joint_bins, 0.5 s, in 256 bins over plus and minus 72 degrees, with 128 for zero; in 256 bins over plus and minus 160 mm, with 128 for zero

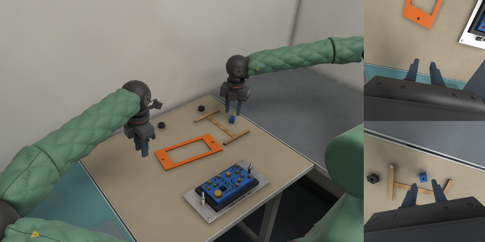R joints 118 52 -117 111 -76 80 -65, 724 -276 867, -1 0 -100, -88 -48 0, 37. L joints 122 49 -110 117 110 -85 -26, 666 194 953, 0 0 -100, -100 0 0, 29. Torso joints 457. Camera -22 534 1653, 64 -47 -61, -60 -80 -1

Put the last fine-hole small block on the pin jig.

127 128 128 127 127 127 128 85 128 128 128 128 128 128 128 67 128
